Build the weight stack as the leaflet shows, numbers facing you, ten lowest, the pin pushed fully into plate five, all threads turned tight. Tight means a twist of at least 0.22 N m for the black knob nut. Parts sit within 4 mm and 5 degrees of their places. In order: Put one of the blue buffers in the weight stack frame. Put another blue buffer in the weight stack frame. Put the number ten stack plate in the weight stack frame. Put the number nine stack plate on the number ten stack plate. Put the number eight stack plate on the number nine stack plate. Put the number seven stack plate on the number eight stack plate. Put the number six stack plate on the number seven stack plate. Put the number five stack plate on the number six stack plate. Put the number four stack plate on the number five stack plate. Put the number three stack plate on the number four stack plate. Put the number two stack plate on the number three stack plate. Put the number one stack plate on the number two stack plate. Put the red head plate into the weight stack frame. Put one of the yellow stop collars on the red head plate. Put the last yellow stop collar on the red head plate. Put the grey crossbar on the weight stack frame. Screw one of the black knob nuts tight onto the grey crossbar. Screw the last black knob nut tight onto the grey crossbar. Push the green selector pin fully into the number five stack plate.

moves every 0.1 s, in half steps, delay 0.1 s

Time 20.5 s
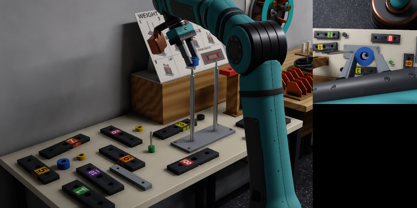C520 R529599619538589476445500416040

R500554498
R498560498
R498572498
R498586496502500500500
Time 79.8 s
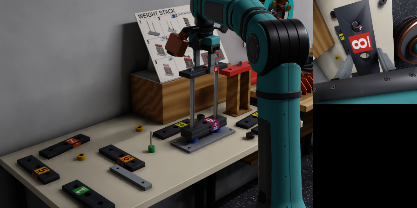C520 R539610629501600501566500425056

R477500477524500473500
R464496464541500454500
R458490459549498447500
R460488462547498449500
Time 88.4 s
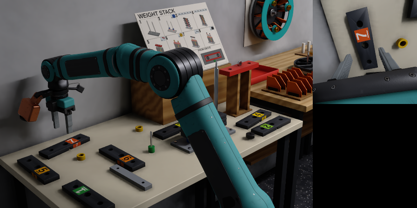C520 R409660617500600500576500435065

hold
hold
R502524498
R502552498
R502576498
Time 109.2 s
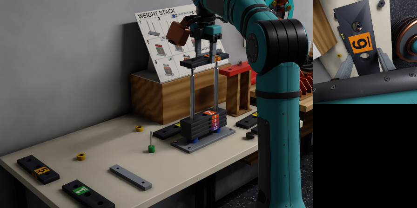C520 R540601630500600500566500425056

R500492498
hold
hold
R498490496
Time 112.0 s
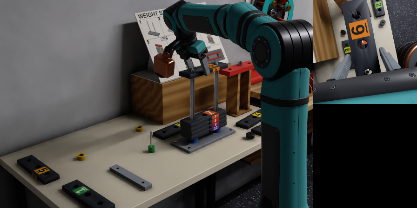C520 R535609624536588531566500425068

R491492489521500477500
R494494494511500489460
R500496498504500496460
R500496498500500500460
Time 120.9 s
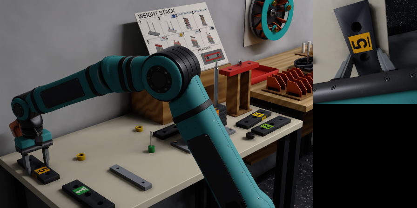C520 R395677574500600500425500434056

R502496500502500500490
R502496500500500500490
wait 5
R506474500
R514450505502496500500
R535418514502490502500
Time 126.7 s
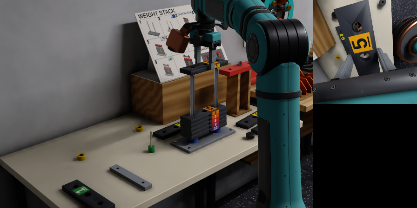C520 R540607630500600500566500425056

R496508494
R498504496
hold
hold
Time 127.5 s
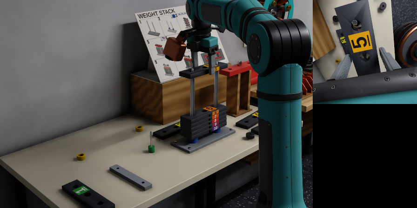C520 R539611629510599509566500425068

R494492492551500443500
R492490492552498441500
R492488492551498443500
R490486491551498443500
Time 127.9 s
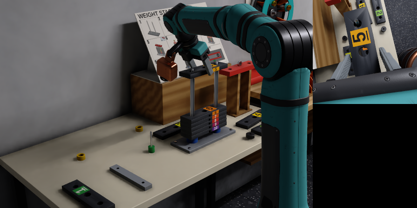C520 R538610628541584536566500425068

R490486491547500451500
R490486491539500458500
R494490494526500473500
R498494496513498487460
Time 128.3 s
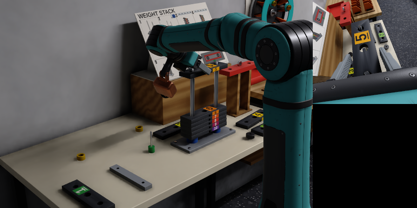C520 R537608627562557555566500425068

R502496496504500496460
R502496498500500500460
R500496498500500500490
R502496498500500500490
R506494502500500500490
R508492504
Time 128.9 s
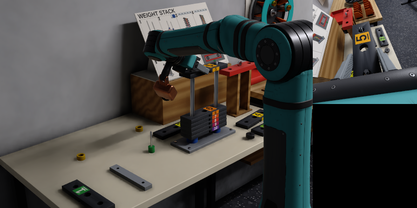C520 R536608626563553557567501425056

R508492504
hold
hold
hold
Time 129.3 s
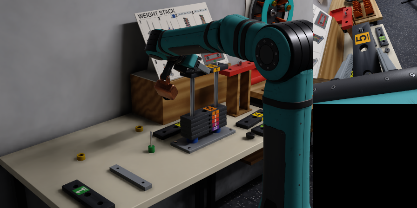C520 R537608627563554556567500425056

hold
R500498496
R498506496
R498516494
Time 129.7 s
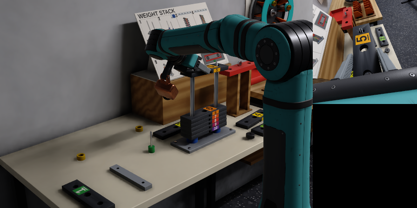C520 R538608627563554556567500425056

R496522494
R496528494
R496534494
R494552494
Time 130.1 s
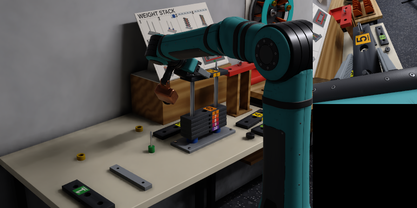C520 R537613627563553557567501426056

R494574492
R494594494
R494602492
R496602494
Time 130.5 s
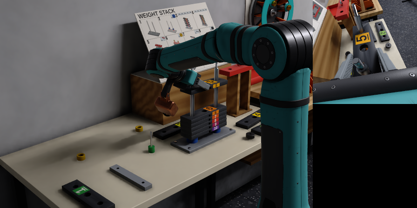C520 R537625627563553557567501425056

R496594492
R496576494
R496552494
R496526494
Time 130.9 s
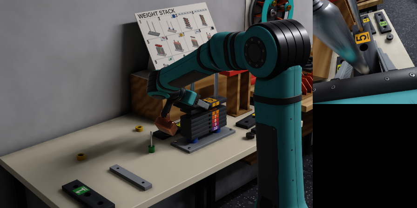C520 R537643627563553557567501426056

hold
hold
hold
R500498498
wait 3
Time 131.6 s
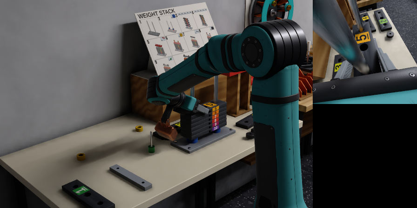C520 R537646627563552557567500425056

R500498498
hold
hold
hold
R500498498500500500512
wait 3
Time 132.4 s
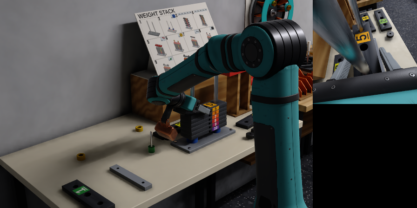C520 R537646627563552557567500425068

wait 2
R491476489498500502500
R481452481496500504500
R477418477491498512500
R479396481485498519500
R483372487476498527500
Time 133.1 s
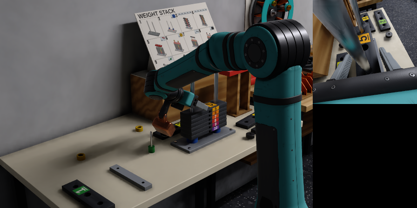C520 R534640624562555556567500426068

R488362493470498532500
R510360507468498534500
R537370524468498536500
R569396546472500532500
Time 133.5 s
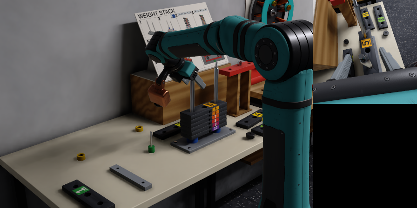C520 R532617623550573546568500426068

R594422564476502527500
R612446575481504523500
R622460579483506519500
R626466580483506519500
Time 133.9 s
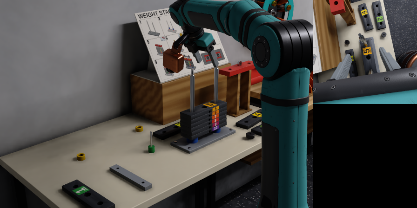C520 R546602633536588533567500426068

R624470579483506517500
R623480581483504519500
R621494581485504519500
R619520581485502519500
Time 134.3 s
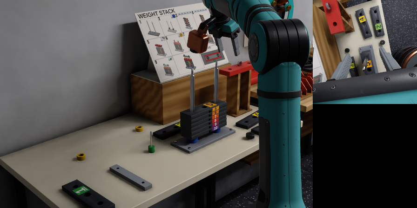C520 R567597647525594522565500424068

R612546577483500519500
R596578570483496517500
R579604559485494515500
R557626545487492513500
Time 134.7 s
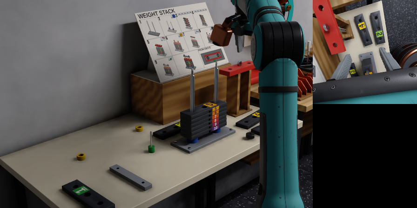C520 R586604661514598512565500424068

R540638532489492511500
R525646523491490510500
R515650517494490508500
R509648515494490508500
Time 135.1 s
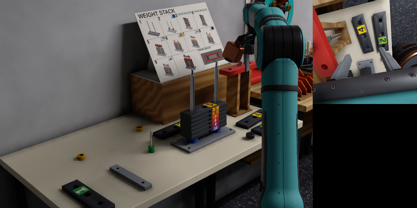C520 R595628668506600505569500428068

R507644512494490508500
R506618508494492506500
R504590506496494504500
R502548502
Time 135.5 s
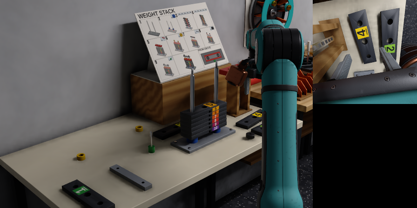C520 R596653671501600501573500432068

R500522500500498502500
hold
hold
R500496498
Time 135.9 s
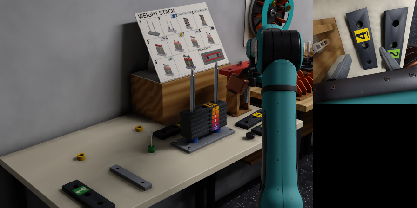C520 R597660672500600500574500433068

hold
hold
hold
R500494498
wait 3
R498524496
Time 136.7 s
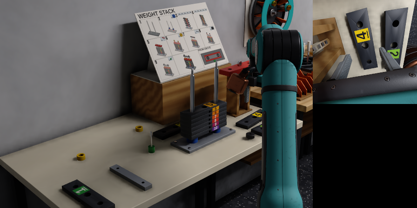C520 R597659672500600500574500433068

R498554496
R498578496
R500582496
R500566496
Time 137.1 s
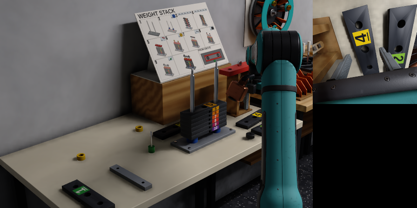C520 R597669672500600500574500433068

R500548498
R500524498
hold
hold
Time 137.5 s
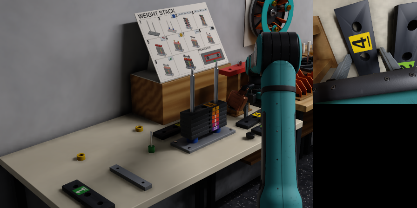C520 R597677672500600500574500433068

R498496498500500500460
R498496498500500500460
R500498498500500500460
R500498498500500500490
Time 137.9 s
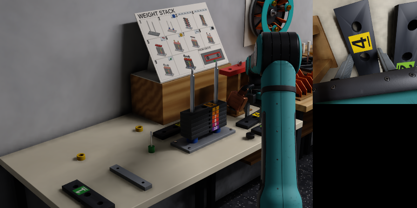C520 R597677671500600500574500433056

R500498498500500500490
R500498498500500500490
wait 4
R498472498
R496444496500498500500
R491402489500496500500
R485368481500492500500
R481340475500490500500
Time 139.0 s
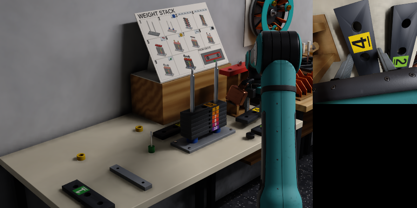C520 R596669671500600499575500434056

R478328473500488500500
R476324473500486500500
R474326470500486500500
R474328470500486500500
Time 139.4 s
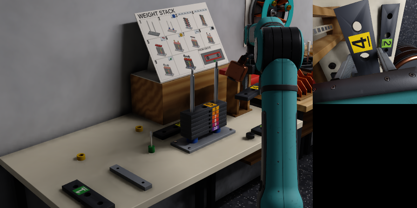C520 R592642666500600498580499440056

R472328468502486502500
R464334464502490500500
R451340455502494500500
R429358442500502500500
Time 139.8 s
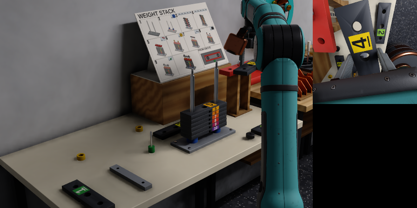C520 R587615661499600499584500446056

R410378433502508500500
R388406421502514500500
R377430415502520498500
R369448410502526498500
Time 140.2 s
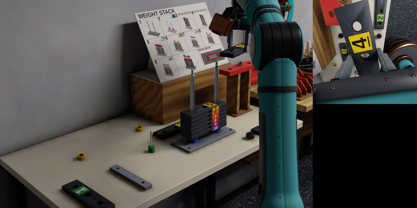C520 R571596650499600499581500442056

R367462410502528498500
R375486417502526500500
R388510423500522502500
R421534445500516502500
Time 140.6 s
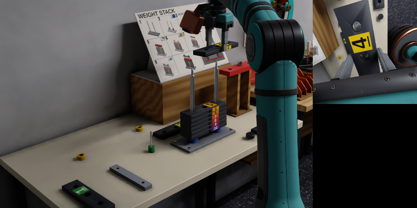C520 R549593635501600500571500429056

R452544465
R479532483
R490512491500502500500
hold
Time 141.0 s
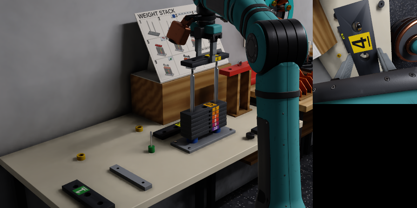C520 R541601630500600500567500426056

hold
hold
R500506496
R500522496
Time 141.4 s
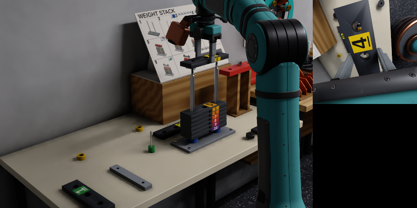C520 R540601630500600500566500425056

R498530496
R496524494
R494514492
R493510490
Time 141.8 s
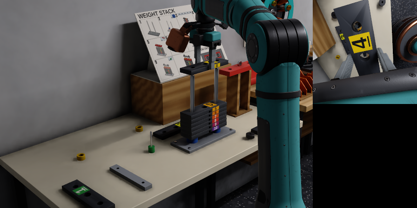C520 R540607629500600500566500425056

R494508494
R496510496
R498504496500500502500
hold
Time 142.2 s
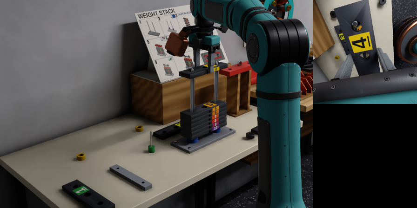C520 R539610629500600500566500425056

hold
hold
R498506496511500487512
R496506494524500471500
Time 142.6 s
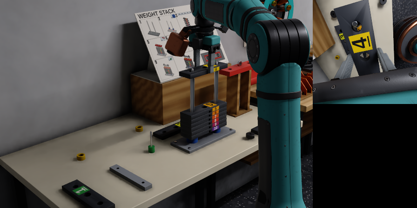C520 R539610629500600501566500425056

R494506494539500456500
R494498492547500449500
R494492492551500443500
R494490492552500441500
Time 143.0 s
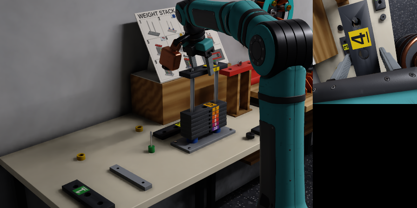C520 R539611628525594522566500425068

R492488492552498441500
R490486491551498443500
R490486491547498449500
R490486493539498458500
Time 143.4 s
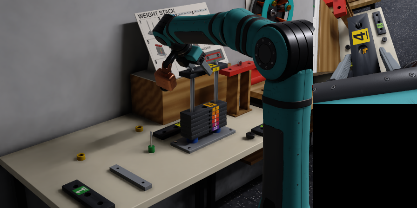C520 R538609627554569548566500425068

R494490496526500473500
R498492496513500489460
R502496496504500496460
R502496498500500500460
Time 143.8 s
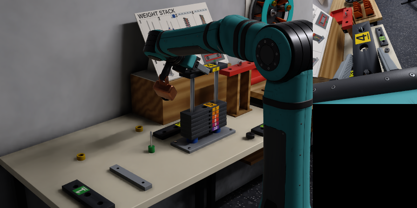C520 R536608626563553557567501425056

R502496498500500500490
R502496498500500500490
R506494500500500500490
R508494504
R510492505
hold
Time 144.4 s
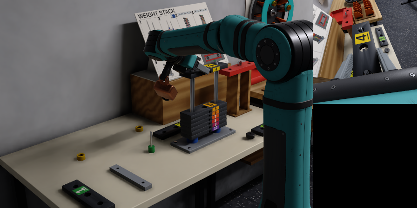C520 R537608627563553557567500425056

hold
R500490496
hold
hold
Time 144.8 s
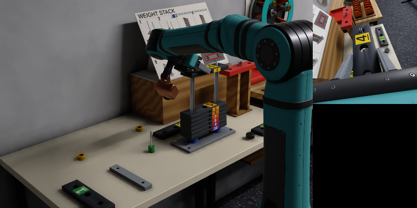C520 R538608627562554556567500425056

R498498496
R498506496
R496518494
R496526494
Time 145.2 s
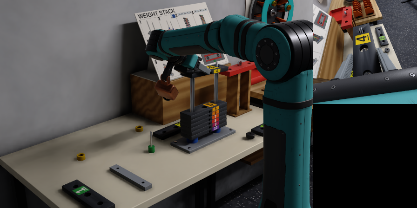C520 R538609627562554556567500425056

R496534494
R494546492
R494568492
R494594492
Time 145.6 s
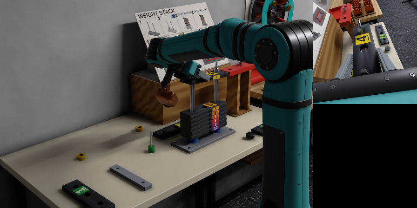C520 R537616627563553557567501426056

R494610492
R494612492
R494590492
R496564494
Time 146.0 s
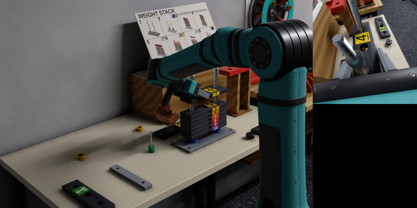C520 R537634627563553557567501425056

R496532494
R496510494
hold
hold
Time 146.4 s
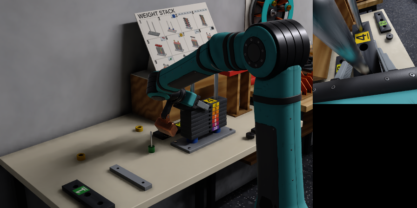C520 R537642626563553557567500425056

R500498498
hold
hold
hold
R500498498
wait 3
R500498498500500500512
hold
hold
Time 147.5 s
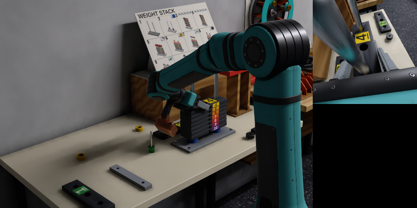C520 R537642626563553557567500425068

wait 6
R502498498
hold
hold
hold
R487478487500500502497
R467458476498504504497
R438436460491510512500
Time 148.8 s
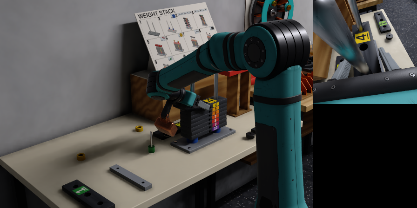C520 R536641626563553556566500425065

R415432453485516519500
R398444464478518527500
R395464486474518533500
R404506532472508536500
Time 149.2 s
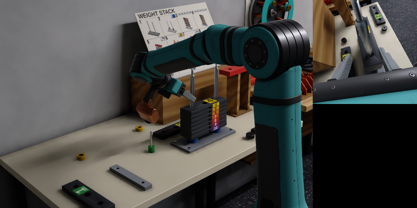C520 R521630619561565546560501420065

R421542576470498540500
R448578607469490542500
R473596619469486542500
R503606614472484538500
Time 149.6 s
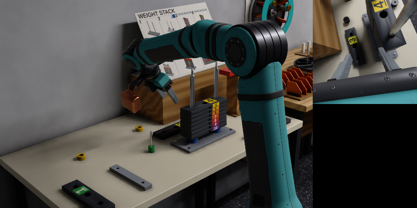C520 R508638631543584532560500420065

R528606602474484535500
R539592580478488527500
R537570558485490519500
R522540531491494512500
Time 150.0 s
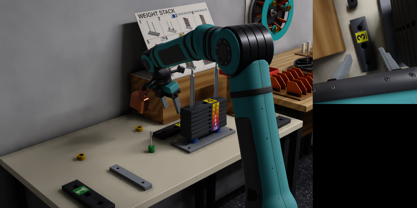C520 R512655648524595521567500425065

R511516513
hold
hold
R500498498
